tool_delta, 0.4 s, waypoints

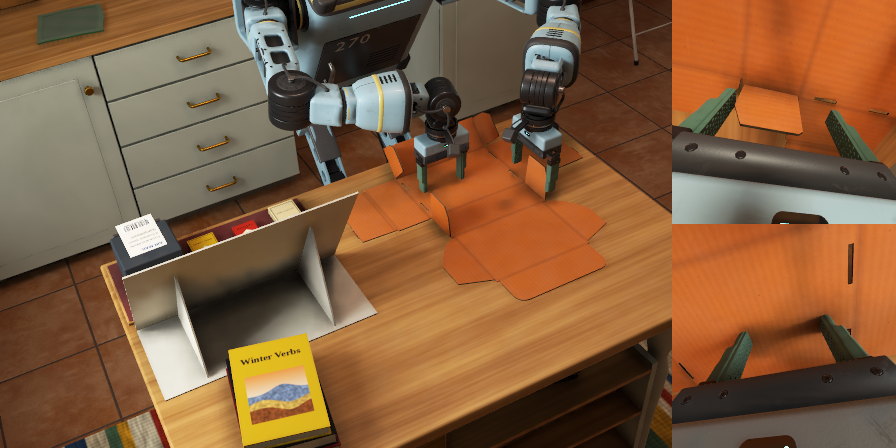R 137 1149 1508, 0 100 0, -91 0 -43, 83. L 331 1121 1478, -1 100 0, -43 0 90, 110. Base. Camera 1163, -5 64 77, 100 9 0

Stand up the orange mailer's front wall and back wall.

R499501516499499500501 L498515479500500500500 B500500500
